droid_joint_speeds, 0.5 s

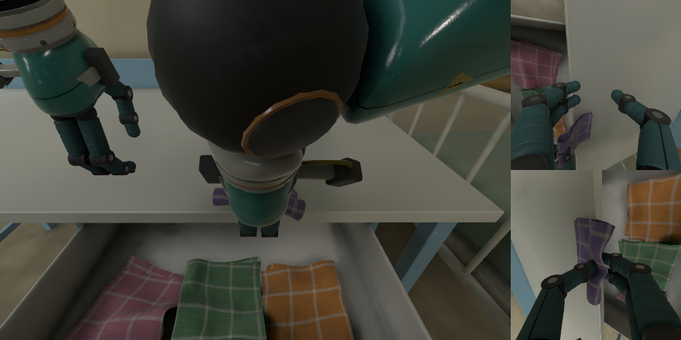R joints 82 29 -89 115 -143 89 109, 424 -4 853, 57 -2 -82, -82 -1 -57, 0, tips 0 -5 143, 12 8 145, -12 7 145. L joints 96 63 -99 118 -115 61 85, 478 179 907, 39 -1 -92, 92 0 39, 45, tips 0 31 145, 12 -30 147, -12 -30 147. Torso joints 484. Base. Head 0 34. Camera 197 0 1058, 83 0 -56, 0 -100 0

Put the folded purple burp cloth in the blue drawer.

[0.05, 0.13, 0.09, 0.23, 0.19, 0.09, 0.02, 1.00, 0.000, 0.000, 0.000, 0.000, 0.000, 0.000, 0.000, -0.003, -0.001, 0.00, 0.00, 0.00, 0.00, 0.00, 0.00, 0.00, 0.65, 0.000, 0.000, 0.000, 0.000, 0.000, 0.000, 0.000, 0.000, 0.000, 0.000, 0.000, 0.000, 0.000, 0.00, 0.00]
